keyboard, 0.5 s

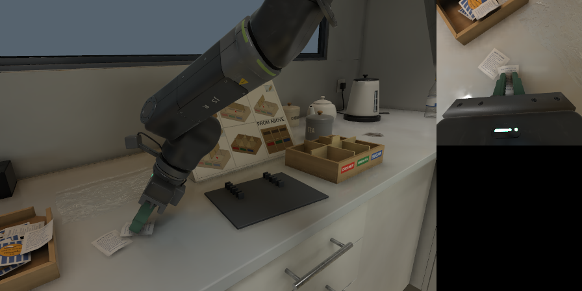R -176 286 435, -58 82 -4, -6 1 100, 14. Base. Camera 1203, -1 29 96, 100 5 0

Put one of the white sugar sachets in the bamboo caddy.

> w1 x10
